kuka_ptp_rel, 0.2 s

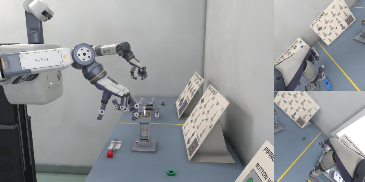R joints 129 83 -122 117 82 -61 26, 500 -370 273, 0 0 -100, 98 17 0, 96, tips 15 -11 123, 23 105 124, 6 99 126, -10 40 66, -22 39 60. L joints 120 84 -113 117 81 -61 26, 501 370 271, 0 -1 -100, -98 17 0, 14, tips 18 -26 107, 18 -68 108, 6 -43 74, -10 -41 66, -21 -39 60. Torso joints 711. Base. Camera 644 -1139 517, -10 97 -20, 99 10 -1

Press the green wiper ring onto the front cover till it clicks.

R: SET_middle({middle_x 0.2, middle_y 2.0, middle_z 0.4})
L: GRIP(14.3)
